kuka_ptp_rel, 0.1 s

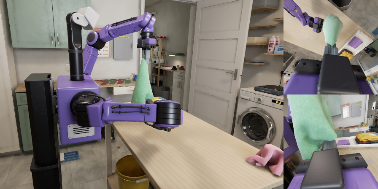R joints 97 38 62 102 57 -65 -115, 435 46 1043, -23 94 24, 97 23 0, 2. L joints 160 8 53 70 25 -129 -66, 418 39 1271, 0 0 -100, -37 93 0, 5. Torso joints 698. Base. Camera -8 -959 1357, 37 90 -24, 93 -37 2

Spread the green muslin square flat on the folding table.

R: GRIP(0.3)
L: GRIP(0.0)
